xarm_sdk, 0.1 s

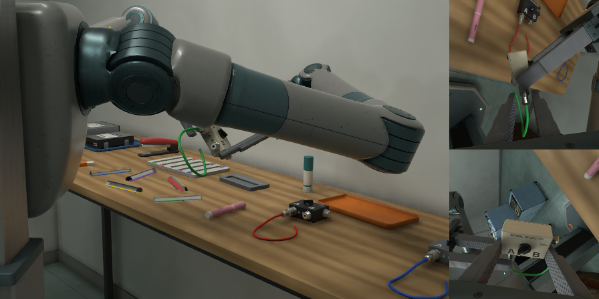R 432 -343 983, -29 86 -41, -38 -50 -78, 75. L 411 -307 1010, -38 -49 -78, -19 -79 59, 28. Camera -847 -363 1218, 98 0 -20, 0 -100 0
right.set_servo_cartesian([432.1, -342.7, 983.2, -118.0, 28.3, 4.7])
right.set_gripper_position(495)
left.set_servo_cartesian([410.8, -307.2, 1010.1, 143.2, 11.9, -22.3])
left.set_gripper_position(186)

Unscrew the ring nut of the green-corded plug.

right.set_servo_cartesian([432.1, -342.6, 983.8, -117.9, 28.2, 4.8])
right.set_gripper_position(429)
left.set_servo_cartesian([408.8, -310.1, 1005.9, 143.2, 11.9, -22.3])
